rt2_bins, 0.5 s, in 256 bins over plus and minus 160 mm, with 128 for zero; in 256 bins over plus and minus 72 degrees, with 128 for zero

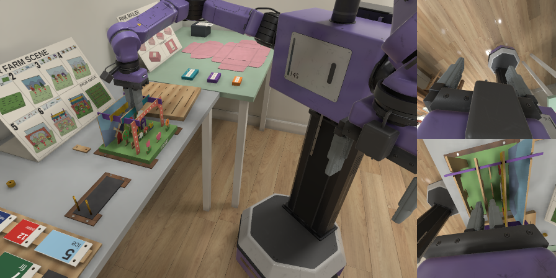R 562 -319 145, -1 -1 -100, 60 -80 0, 16. L 460 365 306, 0 0 -100, 0 -100 0, 94. Base. Camera 800 476 595, -44 -67 -59, -84 55 0

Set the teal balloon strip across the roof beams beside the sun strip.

0 105 157 190 128 127 128 0 128 128 128 128 128 128 0 128 128 128
